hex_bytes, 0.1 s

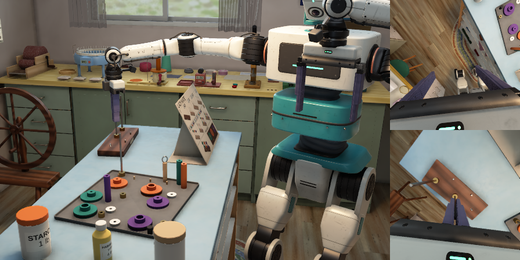R -319 554 1777, 0 100 0, 46 0 -89, 5. L 330 318 1093, 0 100 0, -81 0 59, 128. Base. Camera 1419, 0 32 95, 100 -1 0

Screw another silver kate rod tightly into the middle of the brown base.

800800800800800800D70800800800800800800000800800800
